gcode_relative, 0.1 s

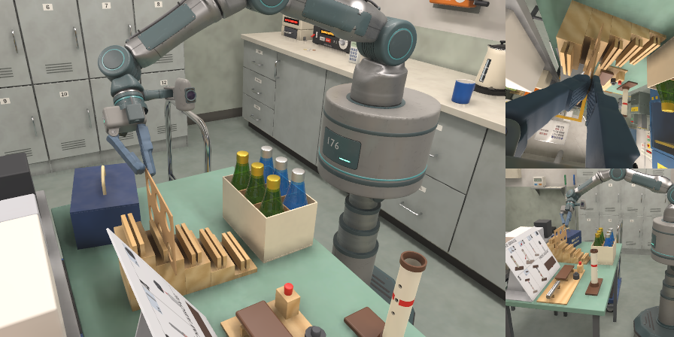R 769 17 220, 10 70 -71, -99 15 1, 2. Base. Camera 1034 752 628, -52 -72 -46, -82 58 3

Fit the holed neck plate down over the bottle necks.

G91 G1 X-1.1 Y-0.1 Z12.1 A0.0 B-0.3 C0.3 S0.0
